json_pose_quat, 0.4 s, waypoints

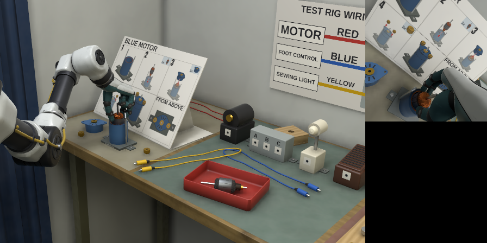R 649 -297 954, 0 0 -100, 78 -62 0, 29, tips 15 23 124, 24 67 126, 6 68 126, -10 42 56, -22 42 51. Base. Camera -664 -590 1477, 92 7 -38, 8 -100 2
{"arm": {"position": [0.649, -0.297, 0.954], "rotation": [0.000, 0.901, 0.434, 0.000], "gripper": 0.029, "thumb": [0.015, 0.023, 0.124], "index": [0.024, 0.067, 0.126], "middle": [0.006, 0.068, 0.126], "ring": [-0.010, 0.042, 0.056], "little": [-0.022, 0.042, 0.051]}, "base": [0.000, 0.000, 0.000]}

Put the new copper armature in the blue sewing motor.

{"arm": {"position": [0.649, -0.297, 0.950], "gripper": 0.015, "thumb": [0.018, 0.051, 0.116], "index": [0.022, 0.051, 0.121], "middle": [0.006, 0.056, 0.120], "ring": [-0.010, 0.043, 0.056], "little": [-0.021, 0.042, 0.051]}}
